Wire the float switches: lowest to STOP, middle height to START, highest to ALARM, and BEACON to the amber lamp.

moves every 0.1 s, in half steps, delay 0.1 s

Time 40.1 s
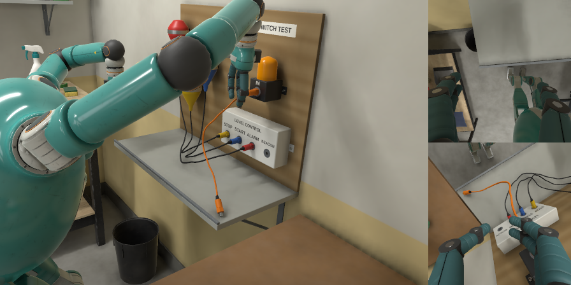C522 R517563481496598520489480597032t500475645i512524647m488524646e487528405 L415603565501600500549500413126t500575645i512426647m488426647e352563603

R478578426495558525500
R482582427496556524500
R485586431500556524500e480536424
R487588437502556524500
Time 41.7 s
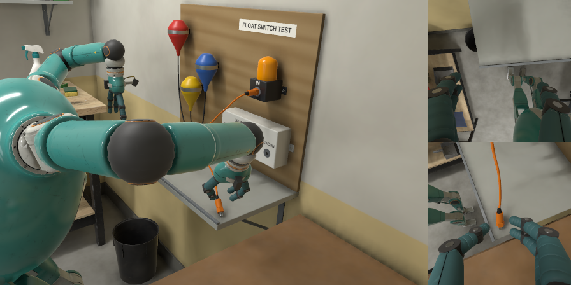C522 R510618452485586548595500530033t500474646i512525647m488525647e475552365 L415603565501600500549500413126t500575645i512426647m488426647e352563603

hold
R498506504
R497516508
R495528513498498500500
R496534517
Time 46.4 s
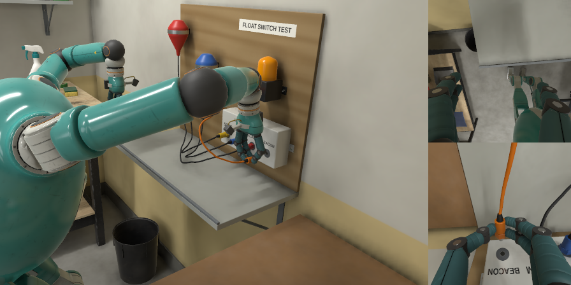C522 R531607486514599510441500581011t500487644i512515646m488515646e496542412 L415603565501600500549500413126t500575645i512426647m488426647e352563603

Rt500529483m500474487
hold
hold
R513494511503500494500
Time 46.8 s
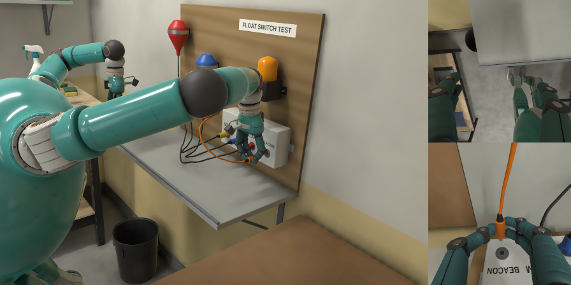C522 R531607487513599511440500580011t500487644i512515646m488515646e496542412 L415603565501600500549500413126t500575645i512426647m488426647e352563603

R526490521507500487500
R526492521
R520498516
R515500512
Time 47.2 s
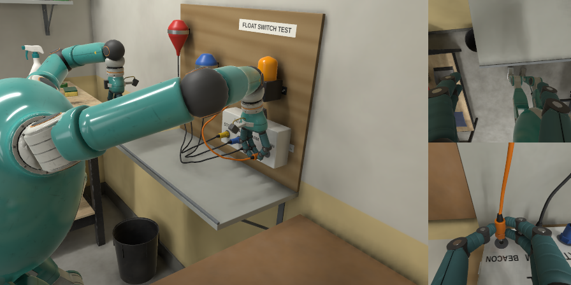C522 R536605490519597513440500580011t500487644i512515646m488515646e496542414 L415603565501600500549500413126t500575645i512426647m488426647e352563603

R513500511502498498500
R511500509
R513500509
R517500512
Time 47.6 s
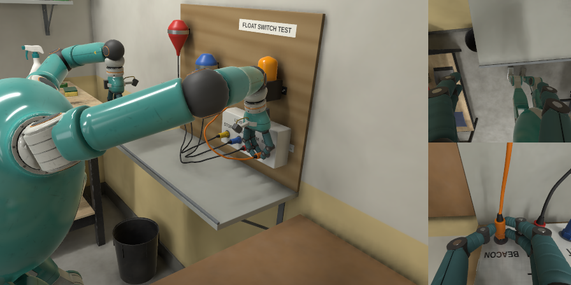C522 R538605492519597514439501580011t500487644i512515646m488515646e496543416 L415603565501600500549500413126t500575645i512426647m488426647e352563603

R520502516e500498520
R524500518
R528500519t500530481i500474487m500475488
R524502516
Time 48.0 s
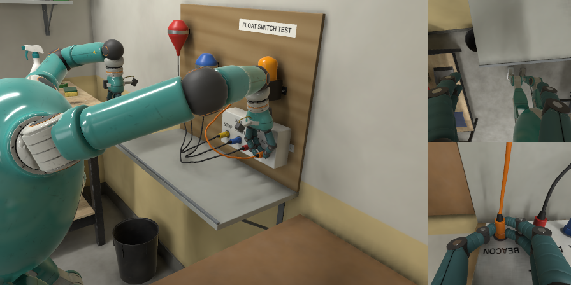C522 R540605493518597513439501580011t500487644i512515646m488515646e497543419 L414603565501600500549500413126t500575645i512426647m488426647e352563603

R522502514
R513502509
R504500504
R500500500
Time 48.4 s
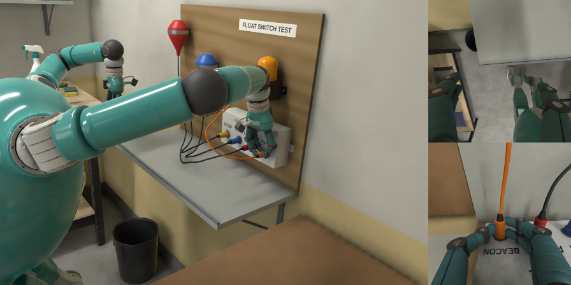C522 R540605493519597514439501579011t500487644i512515646m488515646e497543419 L414603565501600500549500413126t500575645i512426647m488426647e352563603

R498500498
hold
R498500500
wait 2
R502500502t500516493i500486495m500487495
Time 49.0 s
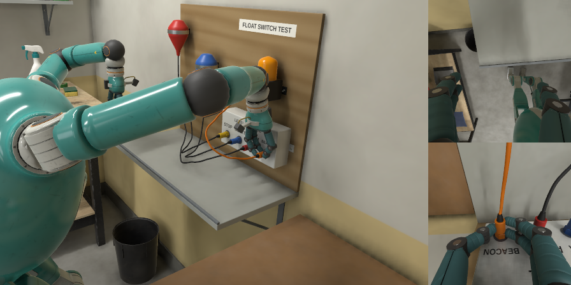C522 R540605493520597514439500580011t500487644i512515646m488515646e497543417 L415603565501600500549500413126t500575645i512426647m488426647e352563603

R504500504t500499500i500499500m500499500
Rt500499500i500501500m500501500
Rt500498500i500503500m500503500
R500494500t500497500i500504500m500504500
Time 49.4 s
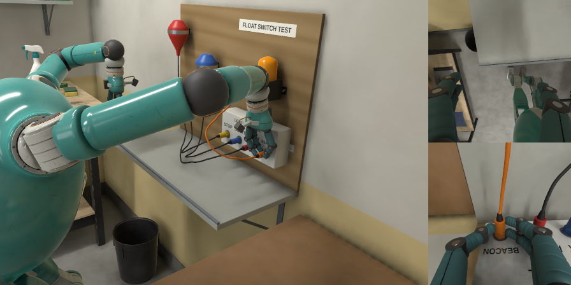C522 R540605493519597514439500580015t500485644i512517647m488517646e497543418 L415603565501600500549500413126t500575645i512426647m488426647e352563603

R495482494
R488468481500500502500
R482458466t500495500i500503500m500503500
R478456444504502502500t500490501i500508500m500508500
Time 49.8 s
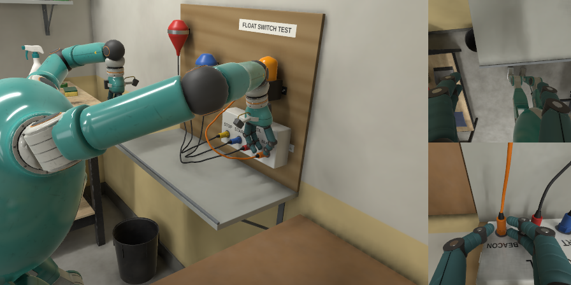C522 R538600491519597515439500580021t500482644i512520647m488520646e496541416 L415603565501600500549500413126t500575645i512426647m488426647e352563603

R476460426506502503500t500490501e477484416
R471464413509500507500e470490403
R464468407511500507500
R462470405511500507500
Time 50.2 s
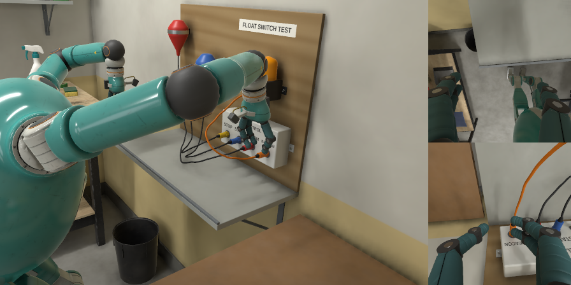C522 R532592475516597520440494580038t500472645i512527647m488527646e491538399 L415603565501600500549500413126t500575645i512426647m488426647e352563603

R460470408509500507500t500499500
R461472414509500507500
R464474423509500505500
R474482442504500504500
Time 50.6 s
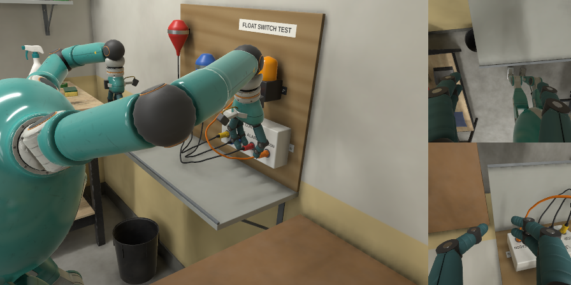C522 R524586455512595527441485579039t500471645i512528647m488528646e482542377 L415603565501600500549500413126t500575645i512426647m488426647e352563603

R484488463502500504500
R494494483
hold
hold
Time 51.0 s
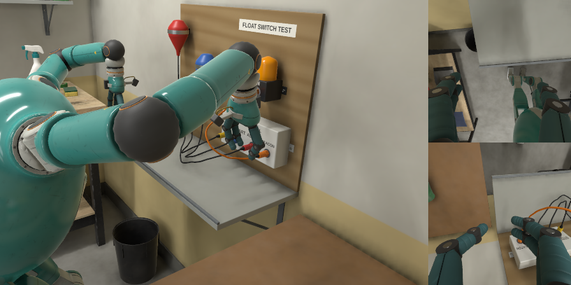C522 R521584448511595529441483579039t500471645i512528647m488528646e477545369 L415603565501600500549500413126t500575645i512426647m488426647e352563603

R500500500
hold
hold
hold
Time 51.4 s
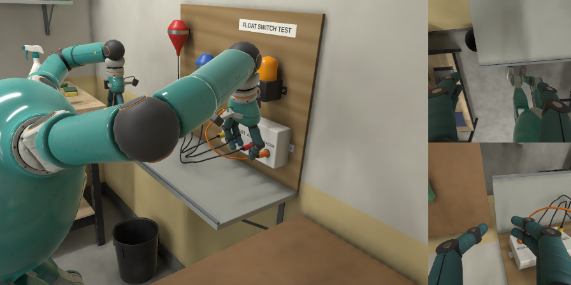C522 R521584448511595529441483579039t500471645i512528647m488528646e477545369 L415603565501600500549500413126t500575645i512426647m488426647e352563603

hold
hold
hold
hold
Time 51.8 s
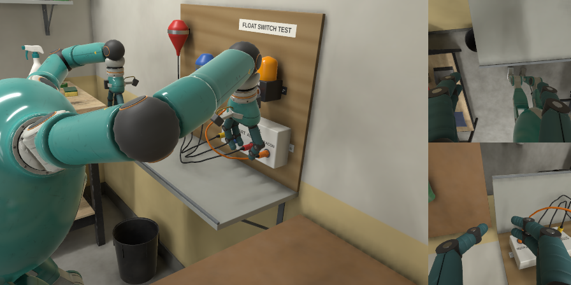C522 R521584448511595529441483579039t500471645i512528647m488528646e477545369 L415603565501600500549500413126t500575645i512426647m488426647e352563603

done
